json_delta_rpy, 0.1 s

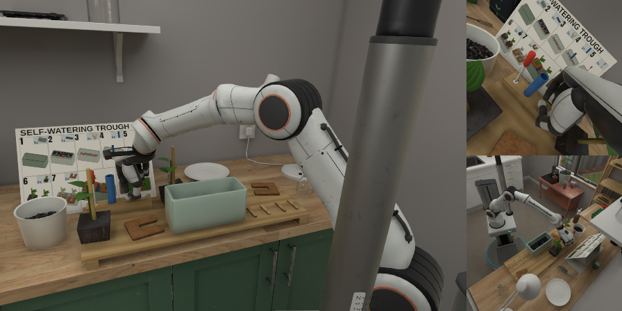R 576 586 86, 3 1 -100, 82 57 3, 5, tips 25 47 155, 25 84 157, 9 62 97, -14 57 87, -30 57 78. Base. Camera -339 318 579, 93 -6 -35, -5 -100 5

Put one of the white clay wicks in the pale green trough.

{"arm": {"position": {"x": 0.4, "y": 0.2, "z": 15.1}, "grip": 0.00, "middle": {"middle_x": 0.0, "middle_y": 0.0, "middle_z": -1.6}, "ring": {"ring_x": 0.1, "ring_y": 0.5, "ring_z": -1.4}, "little": {"little_x": -0.4, "little_y": 0.5, "little_z": -1.2}}}
